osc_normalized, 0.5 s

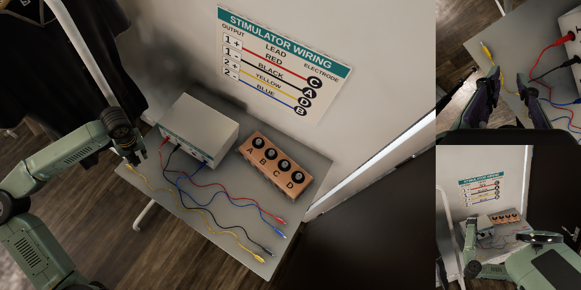R 670 151 111, 1 0 -100, 79 -62 1, 28. Base. Camera 441 -267 1020, 39 19 -90, 44 -90 0

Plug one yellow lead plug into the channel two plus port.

[-0.128, 0.221, -0.177, -0.005, 0.002, 0.577, 0.53, 0.000, 0.000, 0.000]
